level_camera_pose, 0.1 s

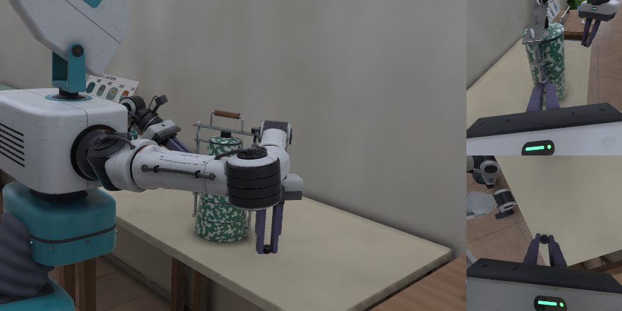R 105 497 1111, 0 100 0, 97 0 23, 22. L -75 412 1438, 77 57 -28, -34 0 -94, 8. Base. Camera 588, 1 25 97, 100 -6 0
R526624528500600500597500523022 L481603609577557472466500406008 B500500500

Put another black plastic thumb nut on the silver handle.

R524621530500600500597500525000 L481603609577557472465501406000
